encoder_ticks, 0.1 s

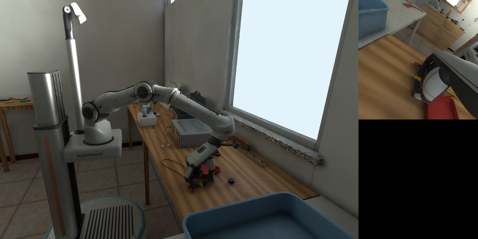R joints 33 61 53 -64 113 111, 533 -461 797, 1 -12 -99, -99 -11 0, 10, tips 25 44 154, 25 89 156, 9 61 105, -14 57 94, -30 56 85. Torso joints 462. Base. Camera 241 -1221 1358, 23 93 -30, 97 -24 2
2428,2744,2655,1317,3332,3311,10,25,44,154,25,89,156,9,61,105,-14,57,94,-30,56,85,462,0,0,2048

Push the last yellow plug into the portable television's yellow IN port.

2428,2748,2650,1316,3335,3309,10,24,44,154,25,88,156,9,61,105,-14,57,94,-30,56,85,462,0,0,2048
